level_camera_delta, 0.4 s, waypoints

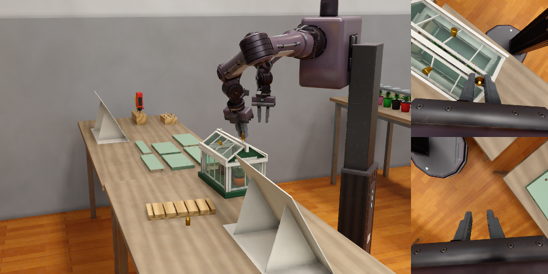R 283 520 2288, 0 100 0, -95 0 30, 26. L 149 479 1858, 23 93 30, 79 0 -62, 16. Base. Camera 732, 0 26 97, 100 1 0

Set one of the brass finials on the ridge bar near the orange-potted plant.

R500500500500500500500 L500512500500500500485 B500501500
